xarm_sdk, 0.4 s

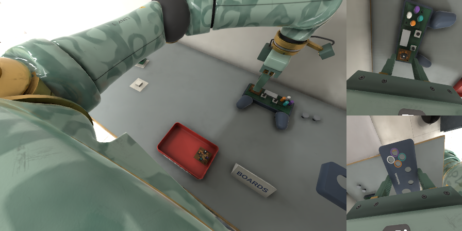R 385 -205 106, -1 1 -100, -100 -8 1, 65. L 588 67 53, 0 -1 -100, -99 -12 1, 44. Base. Head 42 58. Camera 151 46 398, 39 35 -85, 67 -74 0
right.set_servo_cartesian([385.0, -205.3, 106.0, 179.6, 0.4, -85.2])
right.set_gripper_position(500)
left.set_servo_cartesian([588.3, 66.6, 53.1, 179.7, -0.4, -82.9])
left.set_gripper_position(337)
base.move(0.0, 0.0, 0.0)
head.move(42.4, 58.3)

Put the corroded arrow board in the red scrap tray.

right.set_servo_cartesian([384.9, -205.3, 106.1, 179.6, 0.4, -85.2])
right.set_gripper_position(423)
left.set_servo_cartesian([589.7, 65.9, 31.2, 180.4, -0.5, -83.4])
head.move(42.3, 58.3)
